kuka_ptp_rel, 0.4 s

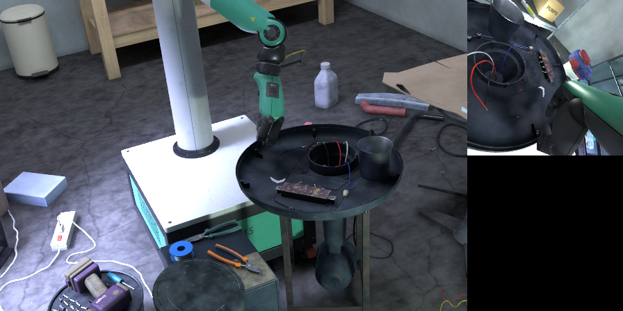R joints -40 -15 71 -33 -62 69, 292 64 513, -32 -23 -92, 92 -33 -23, 8, tips 24 38 134, 26 79 136, 9 54 92. Camera 1606 -486 1303, -81 29 -51, 39 91 -11

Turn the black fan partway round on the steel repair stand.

PTP_REL {A1 2.47, A2 0.76, A3 -1.23, A4 -3.85, A5 0.90, A6 15.56}
